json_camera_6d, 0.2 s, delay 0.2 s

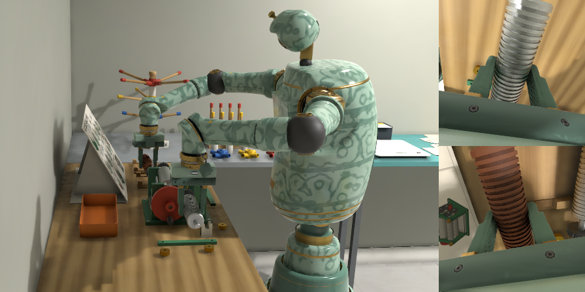R -266 70 2228, -6 97 24, 96 -1 28, 41. L -72 164 1534, -5 97 25, -98 -1 -18, 41. Base. Camera 708, 5 -97 -25
{"right": {"position": [-0.266, 0.070, 2.228], "rotation": [-0.276, -0.247, 0.929, 0.960, -0.014, 0.281], "gripper": 0.041}, "left": {"position": [-0.072, 0.164, 1.534], "rotation": [0.177, 0.255, -0.951, -0.983, -0.006, -0.185], "gripper": 0.041}, "base": [0.000, 0.000, 0.000]}

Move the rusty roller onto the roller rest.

{"right": {"position": [-0.277, 0.089, 2.259], "rotation": [-0.187, -0.247, 0.951, 0.981, 0.004, 0.194], "gripper": 0.028}, "left": {"position": [-0.071, 0.161, 1.534], "rotation": [0.177, 0.256, -0.950, -0.983, -0.008, -0.185], "gripper": 0.027}, "base": [0.000, 0.000, 0.000]}
